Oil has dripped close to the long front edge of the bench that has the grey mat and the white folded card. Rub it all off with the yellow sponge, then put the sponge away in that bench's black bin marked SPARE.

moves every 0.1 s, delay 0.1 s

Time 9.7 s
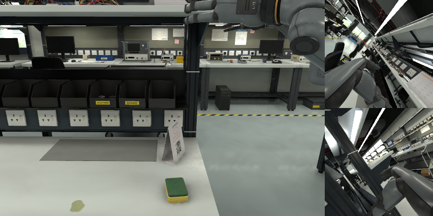C518 R592494572412529463458487590096t517487622i529606624m506607625r482607621e718532574 L533487404470509595595509529096t517513622i529394624m506393625r482393621e638544370

hold
R500501500 L500501500
R500505500e500505500 L500505500e500505500
R500511500e500511500 L500511500e500511500
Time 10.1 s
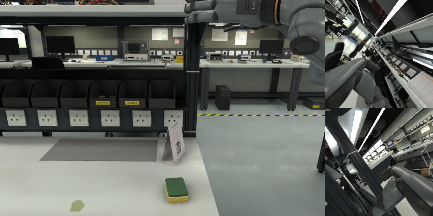C518 R592494572412529463458487590096t517487622i529606624m506607625r482607621e718533574 L533488404470509595595509529096t517513622i529394624m506393625r482393621e638544370

R500516500e500517500 L500516500e500516499
R500520500e500520500 L500520500e500520500
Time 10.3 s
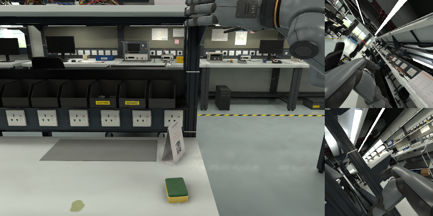C518 R592497572412530463458487590096t517487622i529606624m506607625r482607621e719537574 L533491404470509595595509529096t517513622i529394624m506393625r482393621e638548370

R500524500e501523499 L500524500e500523502
R500525500e502522499 L500525500e501524502
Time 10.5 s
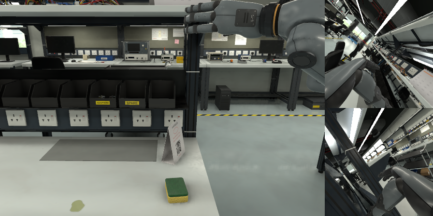C518 R592502572412530463458487590096t517487622i529606624m506607625r482607621e719542574 L533496404470509595595509529096t517513622i529394624m506393625r482393621e638553371

R500523500e501522499 L500524500e501523501
R500521500e500522500 L500521500e500521500
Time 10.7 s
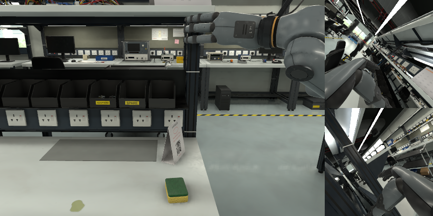C518 R592506572412529463458487590096t517487622i529606624m506607625r482607621e719544574 L532500404470509595595509529096t517513622i529394624m506393625r482393621e638556371

R500520500e500521500 L500520500e500520500
R500521500e501520500 L500521500e500521500
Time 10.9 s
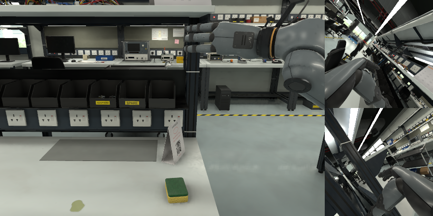C518 R592512572412529463458487590096t517487622i529606624m506607625r482607621e719551574 L533506405470509595595509529096t517513622i529394624m506393625r482393621e638563371

R500521500e501521500 L500521500e500521500
R500520500e500521500 L500520500e500520500
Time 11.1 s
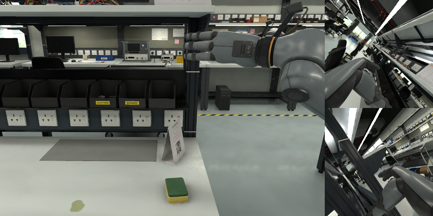C518 R592517572412529463458487590096t517487622i529606624m506607625r482607621e719556574 L532511404470509595595509529096t517513622i529394624m506393625r482393621e638567371

R500519500e500520500 L500518500e500519499
R500520500e500520500 L500519500e500520500
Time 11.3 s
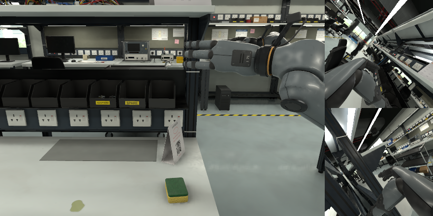C518 R592520572412529463458487590096t517487622i529606624m506607625r482607621e719558574 L532514404470509595595509529096t517513622i529394624m506393625r482393621e638570371

R500519500e500519500 L500519500e500520500
R500519500e500519500 L500520500e500520500
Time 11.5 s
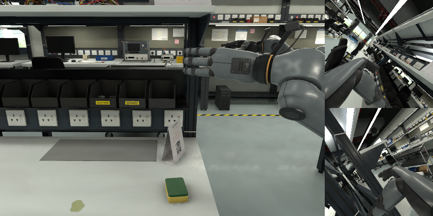C518 R592525572412529463458487590096t517487622i529606624m506607625r482607621e719562574 L532518404470509595595509529096t517513622i529394624m506393625r482393621e638574371

R500518500e500519501 L500519500e500519499
R500520500e500521500 L501520500e500520500
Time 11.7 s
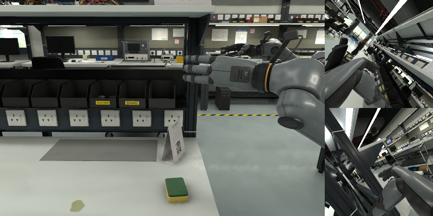C518 R592529572412529463458487590096t517487622i529606624m506607625r482607621e719566574 L532523404470509595595509529096t517513622i529394624m506393625r482393621e638578371

R500520500e500520500 L501520500e500520500
R501520500e500520500 L500520500e500520500
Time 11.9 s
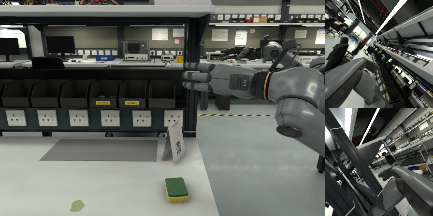C518 R592533572412529463458487590096t517487622i529606624m506607625r482607621e719571574 L533527404470509595595509529096t517513622i529394624m506393625r482393621e638582371

R500520500e500520500 L500520500e500520500
R500520500e500520500 L500520500e500520500
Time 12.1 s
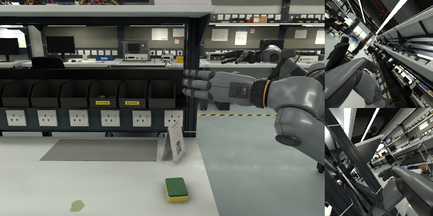C518 R592538572412529463458487590096t517487622i529606624m506607625r482607621e719575574 L533531404470509595595509529096t517513622i529394624m506393625r482393621e638587371

R500519500e500520500 L500519500e500519499
R500516500e499519501 L500516500e499517498
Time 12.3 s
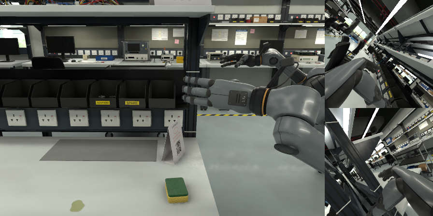C518 R592543572412529463458487590096t517487622i529606624m506607625r482607621e719582574 L533537404470509595595509529096t517513622i529394624m506393625r482393621e638593371

R500512500e497516502 L500512500e498514497
R500507500e499509502 L500507500e499509498
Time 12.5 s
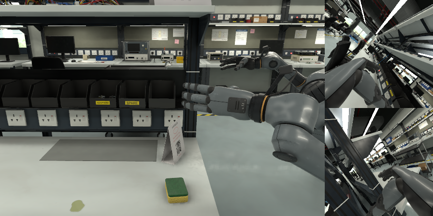C518 R592546572412529463458487590096t517487622i529606624m506607625r482607621e718585574 L533540404470509595595509529096t517513622i529394623m506393625r482393621e638597371

hold
hold
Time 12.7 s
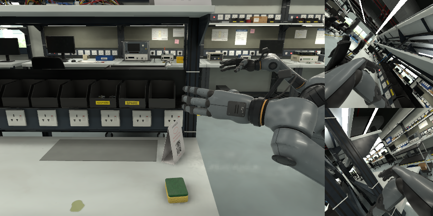C518 R592547572412529463458487590096t517487622i529606624m506607625r482607621e718586574 L532541405470509595595509529096t517513622i529394624m506393625r482393621e638597370

L498502501506500494500
L495505503513501487500
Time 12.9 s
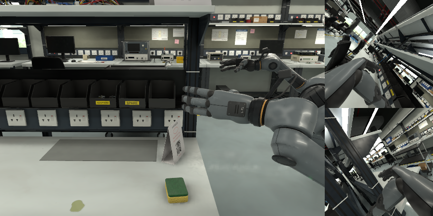C518 R592547572412529463458487590096t517487622i529606624m506607625r482607621e718586574 L533541404470509595595509529096t517513622i529394624m506393625r482393621e638597370

L492507504517501482500
L491508504520501478500e501491494
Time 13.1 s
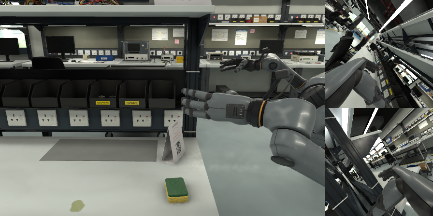C518 R592547572412529463458487590096t517487622i529606624m506607625r482607621e718586574 L531542405472501596596494528096t517513622i529394623m506393625r482393621e639594369

L490509504522501476500e498495496
L490510504522500476500e496498498
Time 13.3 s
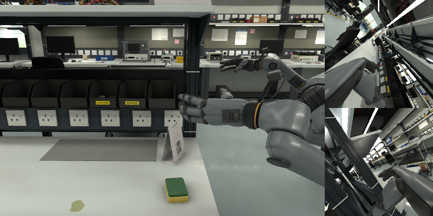C518 R592548572412529463458487590096t517487622i529606624m506607625r482607621e718586574 L529543406472490595593473525096t517513622i529394623m506393625r482393621e638593368

L489511504521499476500e496498498
L489511503521498476500e495499498
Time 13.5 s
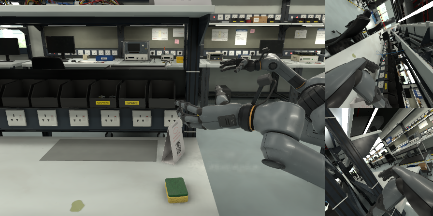C518 R592548572412530463458487590096t517487622i529606624m506607625r482607621e718586574 L527545407469480593586453518096t517513622i529394623m506393625r482393621e637593367

L490512503520498475500e495498498
L490513503520497475500e494499499
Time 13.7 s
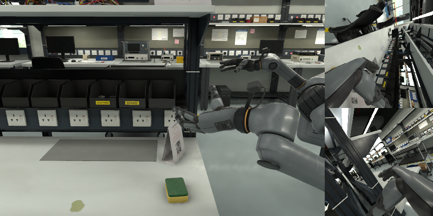C518 R592548572412530463458487590096t517487622i529606624m506607625r482607621e718586574 L524548407463471588576436511096t517513622i529394623m506393625r482393621e636593367

L489514503520496475500e495499498
L490515504520496475500e496495496
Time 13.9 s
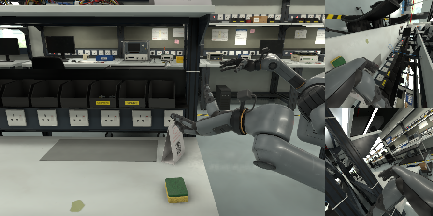C518 R592547572412529463458487590096t517487622i529606624m506607625r482607621e718586574 L522549408457467584566425504096t517513622i529394623m506393625r482393621e635593367

L491516503519496475500e495497497
L491517503519495474500e494497498
